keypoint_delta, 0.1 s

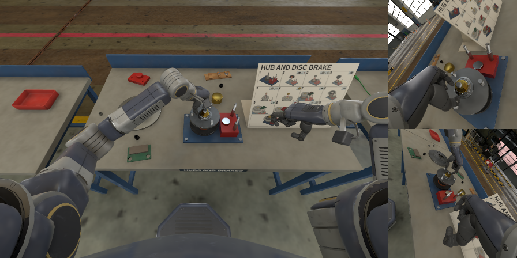R 308 447 277, 0 100 0, -71 -1 71, 28, tips 17 17 107, 16 77 107, 6 43 74, -10 41 66, -21 40 59. L 29 513 431, 0 100 0, -64 0 -76, 18, tips 15 -24 124, 15 -70 125, 7 -43 74, -10 -40 65, -21 -39 60. Base. Head 0 57. Camera 654, 0 84 54, 100 0 0

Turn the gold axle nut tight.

R501500499503500498497500504t500500500m500500499r500500500l500500499 L525500477502499503496499496t500499500i500501500m500500500r500500500l500500500 B500500500
